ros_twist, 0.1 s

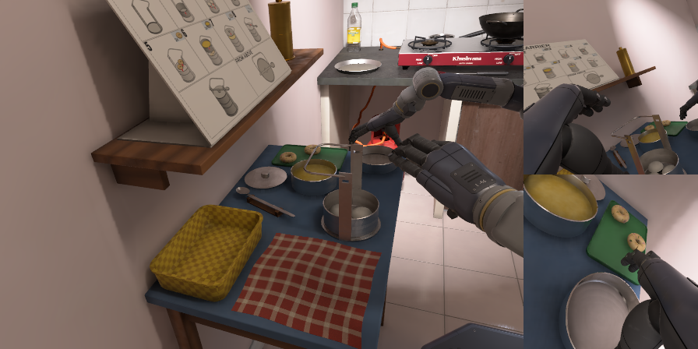R 434 -287 55, 0 2 -100, 100 -7 0, 96, tips 15 -36 107, 21 129 107, 4 130 109, -13 130 105, -30 124 84. L 295 212 272, 35 -69 -64, -59 37 -72, 96, tips 15 12 123, 21 -106 124, 4 -106 125, -13 -107 122, -28 -104 102. Base. Camera 316 755 590, 39 -78 -50, -92 -39 -10

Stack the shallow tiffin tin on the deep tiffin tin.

right_twist: {linear: {x: 0.018, y: -0.028, z: -0.002}, angular: {x: -0.06, y: 0.03, z: 0.00}}
right_gripper: {position: 0.096}
right_thumb: {thumb_x: 0.000, thumb_y: 0.000, thumb_z: 0.000}
right_index: {index_x: 0.000, index_y: 0.000, index_z: 0.000}
right_middle: {middle_x: 0.000, middle_y: 0.000, middle_z: 0.000}
right_ring: {ring_x: 0.000, ring_y: 0.000, ring_z: 0.000}
right_little: {little_x: 0.000, little_y: 0.000, little_z: 0.000}
left_twist: {linear: {x: 0.000, y: 0.000, z: 0.000}, angular: {x: 0.00, y: 0.00, z: 0.00}}
left_gripper: {position: 0.096}
left_thumb: {thumb_x: 0.000, thumb_y: 0.000, thumb_z: 0.000}
left_index: {index_x: 0.000, index_y: 0.000, index_z: 0.000}
left_middle: {middle_x: 0.000, middle_y: 0.000, middle_z: 0.000}
left_ring: {ring_x: 0.000, ring_y: 0.000, ring_z: 0.000}
left_little: {little_x: 0.000, little_y: 0.000, little_z: 0.000}
cmd_vel: {linear: {x: 0.000, y: 0.000}, angular: {z: 0.00}}
